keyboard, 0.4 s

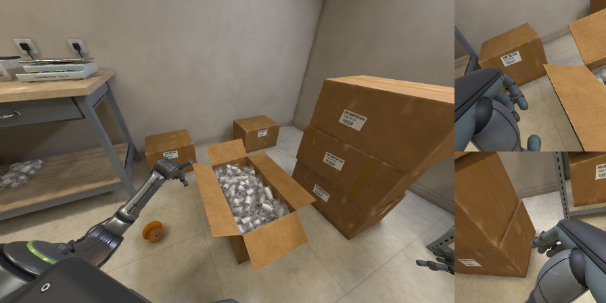R 740 630 232, -36 63 69, 93 15 35, 114, tips 18 -13 147, 25 124 148, 5 125 149, -15 125 145, -33 123 122. L -237 616 610, 22 97 13, 44 2 -90, 26, tips 19 -25 130, 20 -86 129, 7 -52 88, -12 -48 78, -25 -47 70. Camera 1062, 0 57 82, 100 0 0

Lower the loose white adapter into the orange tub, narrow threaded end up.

L> d84 r11 w30 k3 q4 j4 z2 thumb 0 1 -1 index -1 -2 1 little -1 0 0
